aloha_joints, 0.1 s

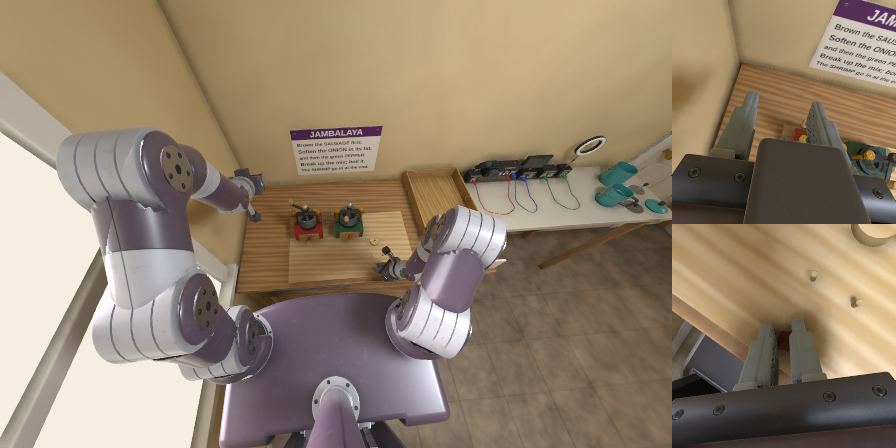R joints 31 56 79 49 115 34 -9, 345 -228 890, 39 35 -85, 67 -74 0, 17. L joints 3 6 34 115 0 -30 0, 538 211 1303, 82 4 -57, 5 -100 0, 50. Torso joints 981. Base. Camera 10 -7 1842, 52 -5 -85, -10 -100 0
[0.046, 0.111, 0.588, 2.003, 0.002, -0.530, -0.003, 0.54, 0.537, 0.985, 1.387, 0.857, 2.005, 0.586, -0.161, 0.18, 0.981, 0.000, 0.000, 0.000]

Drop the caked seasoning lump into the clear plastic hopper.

[0.045, 0.112, 0.588, 2.002, 0.003, -0.530, -0.003, 0.54, 0.537, 0.971, 1.390, 0.867, 2.004, 0.584, -0.158, 0.15, 0.981, 0.000, 0.000, 0.000]
